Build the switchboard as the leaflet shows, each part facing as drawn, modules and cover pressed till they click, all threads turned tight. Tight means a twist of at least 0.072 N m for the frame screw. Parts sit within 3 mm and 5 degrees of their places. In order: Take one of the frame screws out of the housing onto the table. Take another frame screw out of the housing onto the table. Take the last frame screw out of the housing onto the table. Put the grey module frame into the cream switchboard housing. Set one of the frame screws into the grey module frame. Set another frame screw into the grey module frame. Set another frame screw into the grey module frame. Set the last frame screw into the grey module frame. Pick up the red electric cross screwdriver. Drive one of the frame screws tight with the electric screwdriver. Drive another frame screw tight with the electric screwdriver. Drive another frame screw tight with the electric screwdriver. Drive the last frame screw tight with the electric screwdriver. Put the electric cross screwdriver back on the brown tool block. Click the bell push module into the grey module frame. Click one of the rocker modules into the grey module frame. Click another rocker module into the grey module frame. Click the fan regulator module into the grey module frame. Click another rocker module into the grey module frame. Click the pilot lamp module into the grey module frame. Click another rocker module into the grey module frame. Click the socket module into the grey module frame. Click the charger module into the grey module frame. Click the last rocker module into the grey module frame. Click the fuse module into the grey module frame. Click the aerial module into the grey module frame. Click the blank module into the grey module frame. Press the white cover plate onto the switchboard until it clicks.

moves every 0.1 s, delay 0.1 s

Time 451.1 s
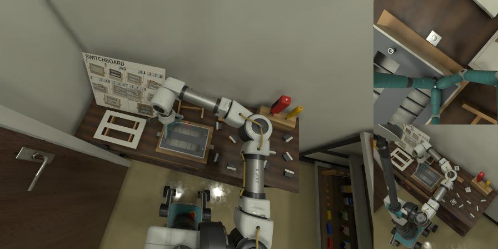C568 R475706325500600500512500599004t500491667i507505667m493504667e560638298

hold
R498499499500495500500i497498499
R498498499500491500500m504498498
R497499499500488500500t500503499
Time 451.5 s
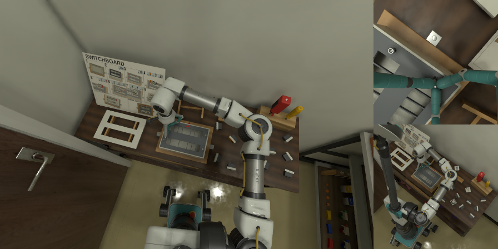C568 R475706325499600500511500599004t500491667i507504667m493504667e560638298

R498499499500489499500t500502499i498498499m503498498
R498500499500492499500t500501499i499499499m501499499
Rt500499500i501500500m499500500
Rt500498500i501501500m499501500
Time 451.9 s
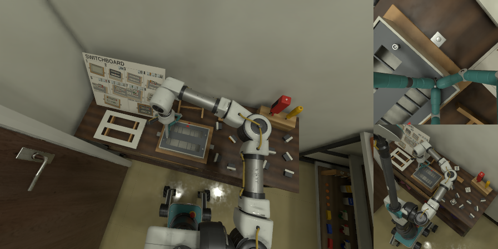C568 R475706325500600500500500600004t500491667i507504667m493504668e559638298

Rt500498500i502501500m498501500
Rt500497500i502501500m497502500
Rt500495500i505503500m494504500
Rt500495500i506503500m494504500
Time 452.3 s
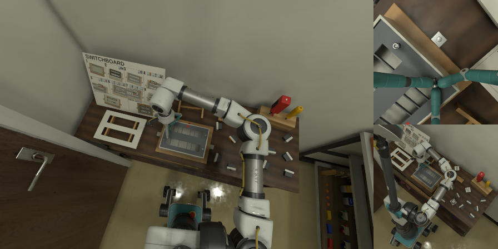C568 R474706325500600500497500600009t500488667i509506667m491505668e559638298

hold
Rt500498501
hold
hold
R500499498500488500500
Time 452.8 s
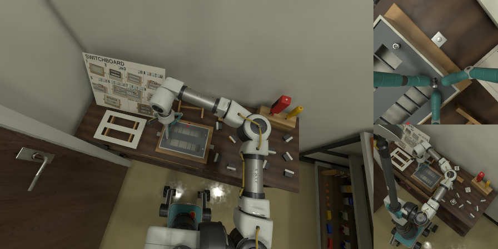C568 R474706325500600500497500600021t500483667i515509667m485509668e559638298

R501499498500478500500t500502501i498499501m503498500
R501499498500479500500t500505500i496498500m504497500
R500499499500488500500t500505500i496498500m504497500
Rt500505500i496497500m505497500
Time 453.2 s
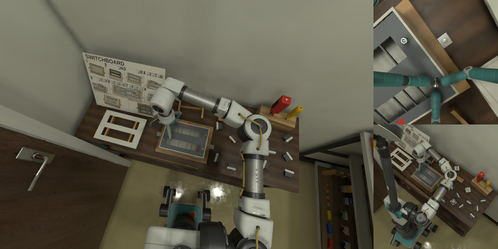C568 R475706325500600500480500598016t500486668i513508668m488507668e560638298

Rt500505500i496497500m505498500
Rt500505500i496497500m505498500
Rt500505500i495498500m505497500
Rt500501499i498499499m502498498
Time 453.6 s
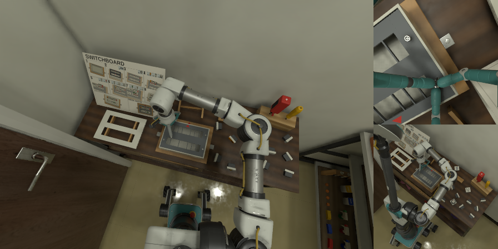C568 R475706325500600500476500597005t500492668i509505668m493504668e560638298

Rt500503497i496498497m505497496
Ri496498496m505497495
Ri496498497
hold
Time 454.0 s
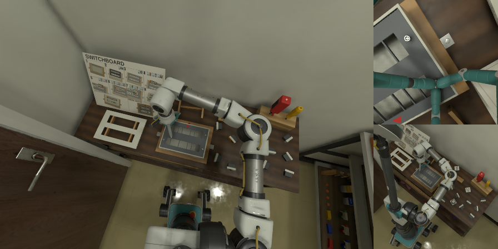C568 R475706325500600500476500597003t500493667i507504667m493504668e560638298

hold
R499499500500507500500
R499499500500514500500
R498499500500517500500
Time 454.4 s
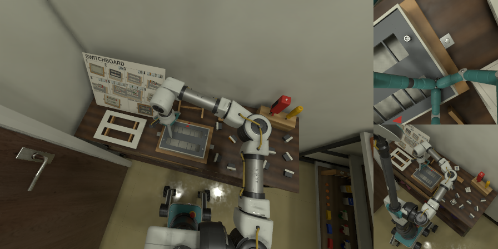C568 R475706325500600500478500598003t500493666i507504667m493504667e560638298

R498500500500516500500t500502499i497499498m504498497
Rt500501500i499500500m501499500
R499500499500505499500t500499500i501500500m499500500
Rt500498500i501501500m499501500
